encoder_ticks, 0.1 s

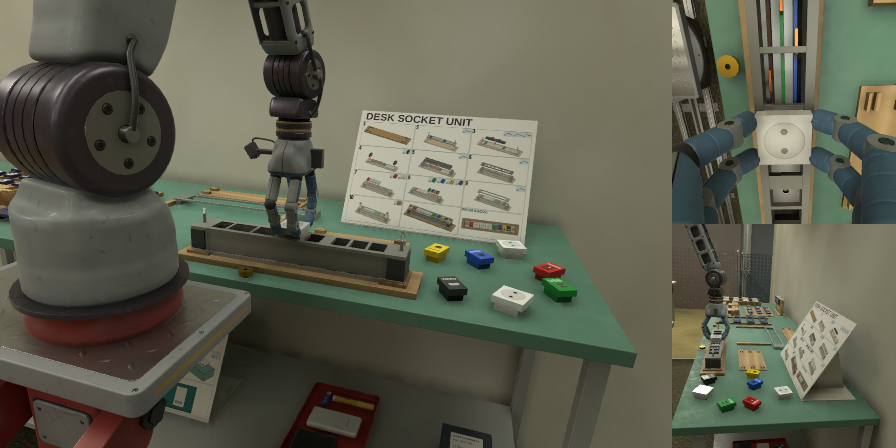R joints 14 17 140 0 24 -14, 625 -84 87, 0 0 -100, 100 1 0, 43, tips 18 -29 146, 18 30 146, -18 29 146, -18 -29 146. Torso joints 392. Base. Camera -65 -368 322, 91 27 -30, 30 -95 4
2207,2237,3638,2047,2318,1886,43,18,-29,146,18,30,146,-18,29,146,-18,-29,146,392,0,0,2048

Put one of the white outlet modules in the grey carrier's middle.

2207,2249,3640,2048,2304,1885,28,18,-16,143,18,10,141,-18,10,140,-18,-10,141,392,0,0,2048
